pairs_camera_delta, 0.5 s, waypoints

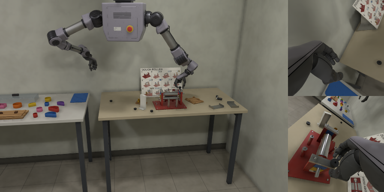R 332 -85 2170, 0 94 35, -99 -4 11, 35, tips 15 22 124, 23 72 125, 5 72 125, -11 40 66, -27 38 60. L -473 -249 2195, 0 94 35, -46 31 -83, 31, tips 15 -24 124, 23 -70 125, 5 -70 125, -13 -70 121, -33 -71 109. Base. Camera 822, 0 -94 -34

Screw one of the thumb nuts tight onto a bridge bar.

R: position x=-1 y=+1 z=-1 rotation rx=-0.8 ry=-0.2 rz=-0.1 grip=-10 thumb thumb_x=+0 thumb_y=+7 thumb_z=+0 index index_x=-1 index_y=-6 index_z=+0 middle middle_x=+0 middle_y=-5 middle_z=+0 ring ring_x=+0 ring_y=+0 ring_z=+0 little little_x=+0 little_y=+0 little_z=+0 | L: position x=+0 y=+0 z=+0 rotation rx=-0.1 ry=+0.0 rz=+0.0 grip=+1 thumb thumb_x=+0 thumb_y=+0 thumb_z=+0 index index_x=+0 index_y=+0 index_z=+0 middle middle_x=+0 middle_y=+0 middle_z=+0 ring ring_x=+0 ring_y=+0 ring_z=+0 little little_x=+0 little_y=+0 little_z=+0 | base forward=+0 left=+0 turn_left=+0.0
